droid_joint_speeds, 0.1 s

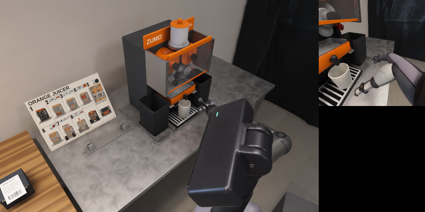R joints 100 119 71 107 28 54 -44, 337 -634 906, 70 -21 -69, -30 -95 -1, 81, tips 13 -11 103, 20 89 104, 6 89 105, -9 34 55. Torso joints 725. Base. Camera 63 292 1775, 38 -63 -68, -86 -51 0

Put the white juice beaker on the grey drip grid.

[-0.09, 0.34, 0.23, 0.29, 0.15, 0.04, -0.21, 0.00, 0.000, 0.000, 0.000, 0.000, 0.000, 0.000, 0.000, 0.000, 0.000, 0.000, 0.000, 0.000, 0.000, 0.000, 0.000, 0.00]
